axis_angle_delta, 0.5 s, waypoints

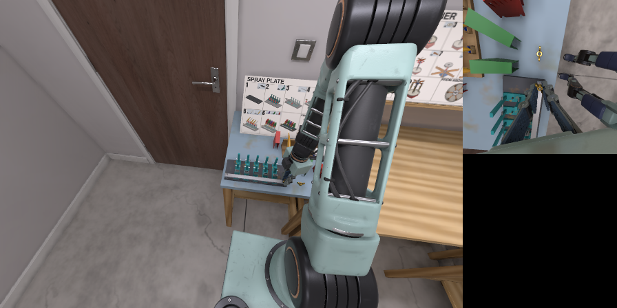R 391 -21 50, -1 1 -100, -91 -42 0, 13. Base. Camera -8 148 741, 57 11 -81, 19 -98 0

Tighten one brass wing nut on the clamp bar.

position: -0.1 0.1 0.0; rotation: -0.18 0.00 0.98 2.5; gripper: 3.9
base: 0.0 0.0 0.0
